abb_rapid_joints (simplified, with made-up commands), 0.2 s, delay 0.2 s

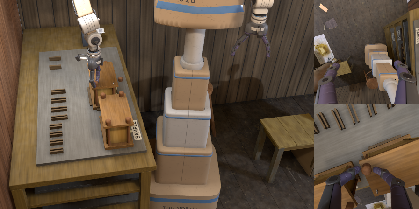R joints 80 76 -116 106 -55 -12 -53, 260 -475 168, 1 0 -100, -99 17 -1, 29, tips 0 -23 146, 0 22 147. L joints 115 26 -100 110 -84 21 -98, 360 195 418, 0 0 -100, 0 -100 0, 126, tips 0 75 146, 0 -74 147. Torso joints 747. Base. Camera 1759 -211 1205, -79 2 -61, -1 100 4
T_ROB_R: MoveAbsJ [79.6,75.6,-116.2,105.7,-54.7,-12.1,-53.2], v10, fine, tool0;
T_ROB_R: g_MoveTo 29.3;
T_ROB_R: Set_thumb [0.0,-23.4,146.4];
T_ROB_R: Set_index [0.0,22.5,146.8];
T_ROB_L: MoveAbsJ [114.7,26.3,-99.8,109.5,-83.9,21.2,-97.6], v10, fine, tool0;
T_ROB_L: g_MoveTo 126.1;
T_ROB_L: Set_thumb [0.0,74.6,146.0];
T_ROB_L: Set_index [0.0,-74.1,146.5];
Set_torso [746.5];
Set_base [0.0,0.0,0.0];

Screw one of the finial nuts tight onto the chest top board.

T_ROB_R: MoveAbsJ [80.4,75.3,-117.1,105.8,-54.8,-12.2,-104.7], v20, fine, tool0;
T_ROB_R: g_MoveTo 28.9;
T_ROB_R: Set_index [0.0,21.8,146.8];
